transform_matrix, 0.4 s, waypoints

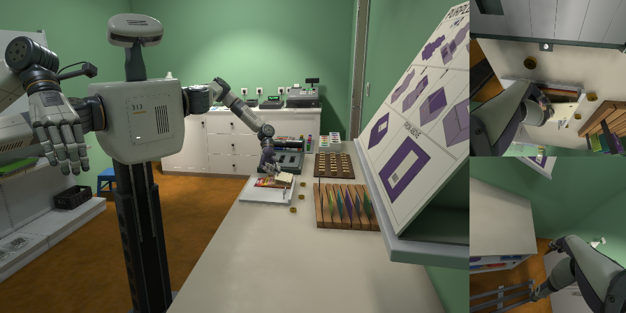R 456 -326 383, 0 0 -100, 100 0 0, 96, tips 15 -12 123, 21 106 124, 4 106 125, -13 107 122, -28 104 102. L 207 544 57, 91 -33 -24, 33 23 92, 0, tips 15 -40 124, 17 -52 125, 7 -45 63, -11 -43 56, -22 -42 51. Base. Camera 1125 -457 559, -74 60 -29, 64 76 -5
right matrix: 0.000 1.000 0.000 0.456 1.000 0.000 0.000 -0.326 0.000 0.000 -1.000 0.383; gripper: 0.096; thumb: 0.015 -0.012 0.123; index: 0.021 0.106 0.124; middle: 0.004 0.106 0.125; ring: -0.013 0.107 0.122; little: -0.028 0.104 0.102
left matrix: 0.245 0.329 0.912 0.207 0.915 0.231 -0.330 0.544 -0.319 0.916 -0.244 0.057; gripper: 0.000; thumb: 0.015 -0.040 0.124; index: 0.017 -0.052 0.125; middle: 0.007 -0.045 0.063; ring: -0.011 -0.043 0.056; little: -0.022 -0.042 0.051
base: 0.000 0.000 0.000

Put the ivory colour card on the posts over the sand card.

right matrix: 0.000 1.000 0.000 0.457 1.000 0.000 0.000 -0.326 0.000 0.000 -1.000 0.383
left matrix: 0.222 0.389 0.894 0.208 0.900 0.271 -0.342 0.544 -0.375 0.880 -0.290 0.053; thumb: 0.020 -0.057 0.116; index: 0.020 -0.033 0.116; middle: 0.007 -0.044 0.063; ring: -0.011 -0.044 0.055; little: -0.021 -0.040 0.052
